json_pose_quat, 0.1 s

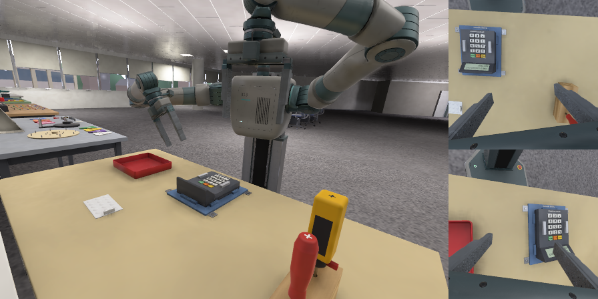R 456 -218 166, -11 45 -89, 34 85 39, 128. L 618 169 321, 0 0 -100, 0 100 0, 128. Base. Camera 1103 351 376, -85 -44 -27, -47 88 5
{"right": {"position": [0.456, -0.218, 0.166], "rotation": [0.092, -0.159, -0.958, -0.219], "gripper": 0.128}, "left": {"position": [0.618, 0.169, 0.321], "rotation": [0.001, 0.000, -1.000, -0.001], "gripper": 0.128}, "base": [0.000, 0.000, 0.000]}

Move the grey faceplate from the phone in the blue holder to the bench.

{"right": {"position": [0.456, -0.186, 0.166], "rotation": [0.083, -0.126, -0.972, -0.179]}, "left": {"rotation": [0.001, 0.000, -1.000, 0.000]}}
